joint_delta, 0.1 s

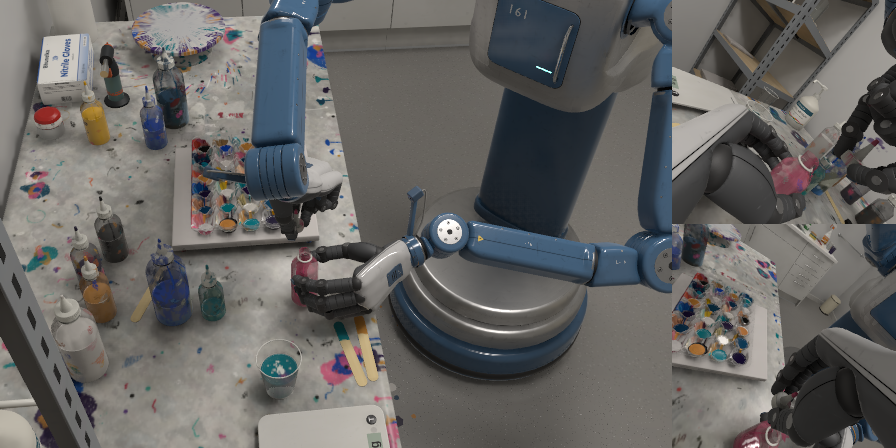R joints 99 11 -111 52 122 -115 -160, 785 -130 189, -1 1 -100, -94 -34 0, 17, tips 21 47 177, 32 84 178, 10 85 178, -14 61 79, -31 59 72. L joints 33 25 -57 102 -19 -36 140, 801 -89 97, 43 -87 -24, -90 -43 -5, 43, tips 23 -33 177, 31 -97 179, 6 -98 178, -18 -97 173, -39 -92 155. Torso joints 303. Camera 1487 470 1180, -55 -40 -73, -61 79 3

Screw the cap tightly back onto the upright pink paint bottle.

R491453478438510504478485t503539484i497481493m498480490r500500500l501500500 L482491506487481521513485t502457486i499525493m500513496r500505499l500499500
